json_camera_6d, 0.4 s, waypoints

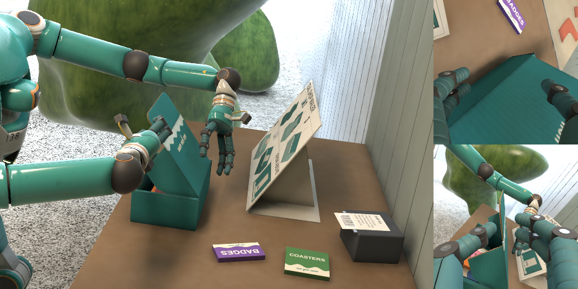R -146 -32 1315, 11 -37 92, 86 -43 -27, 24, tips 0 -21 145, 12 20 147, -12 20 147. L -7 41 1514, -16 91 -39, -45 -42 -79, 94, tips 0 56 146, 12 -55 147, -12 -55 147. Base. Camera 728, 10 -92 -37
{"right": {"position": [-0.146, -0.032, 1.315], "rotation": [-0.498, -0.824, -0.270, 0.861, -0.432, -0.270], "gripper": 0.024, "thumb": [0.000, -0.021, 0.145], "index": [0.012, 0.020, 0.147], "middle": [-0.012, 0.020, 0.147]}, "left": {"position": [-0.007, 0.041, 1.514], "rotation": [0.879, -0.052, -0.474, -0.450, -0.419, -0.789], "gripper": 0.094, "thumb": [0.000, 0.056, 0.146], "index": [0.012, -0.055, 0.147], "middle": [-0.012, -0.055, 0.147]}, "base": [0.000, 0.000, 0.000]}

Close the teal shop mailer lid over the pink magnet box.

{"right": {"position": [-0.152, -0.041, 1.340], "rotation": [-0.512, -0.814, -0.274, 0.853, -0.446, -0.270], "gripper": 0.017, "thumb": [0.000, -0.017, 0.145], "index": [0.012, 0.014, 0.147], "middle": [-0.012, 0.015, 0.147]}, "left": {"position": [-0.022, 0.054, 1.507], "rotation": [0.882, -0.055, -0.468, -0.446, -0.417, -0.792], "gripper": 0.095, "thumb": [0.000, 0.056, 0.145], "index": [0.012, -0.054, 0.147], "middle": [-0.012, -0.056, 0.147]}, "base": [0.000, 0.000, 0.000]}
